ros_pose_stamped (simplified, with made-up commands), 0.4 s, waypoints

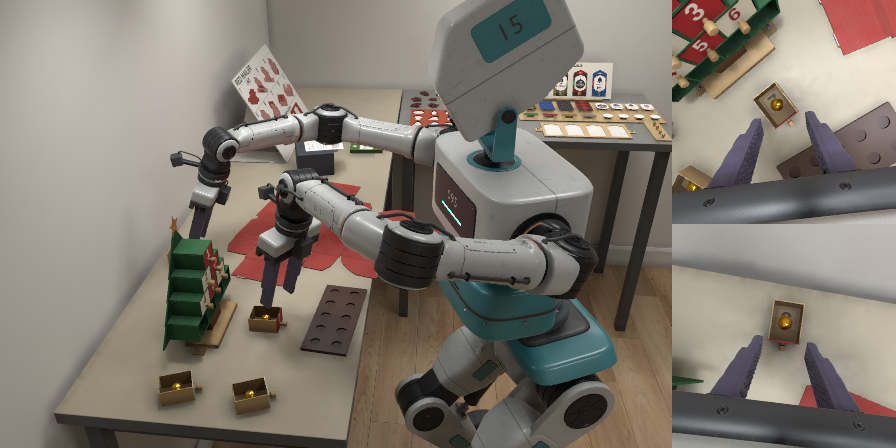R 655 -308 864, 32 -11 -94, -33 -94 0, 56. L 500 -18 884, 20 -14 -97, -77 -64 -7, 56. Base. Camera 587 1027 1649, -17 -85 -50, -98 21 -3
right_pose: {position: {x: 0.6548, y: -0.3079, z: 0.8644}, orientation: {x: 0.971, y: -0.165, z: 0.171, w: 0.030}}
right_gripper: {position: 0.0558}
left_pose: {position: {x: 0.4999, y: -0.0180, z: 0.8844}, orientation: {x: 0.897, y: -0.424, z: 0.124, w: 0.020}}
left_gripper: {position: 0.0558}
base: {forward: 0.0000, left: 0.0000, turn_left: 0.000}

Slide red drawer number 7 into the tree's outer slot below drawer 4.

right_pose: {position: {x: 0.6549, y: -0.3076, z: 0.8645}, orientation: {x: 0.971, y: -0.165, z: 0.171, w: 0.030}}
left_pose: {position: {x: 0.4897, y: -0.0127, z: 0.8793}, orientation: {x: 0.966, y: -0.197, z: 0.166, w: 0.031}}
base: {forward: -0.0001, left: 0.0000, turn_left: 0.000}
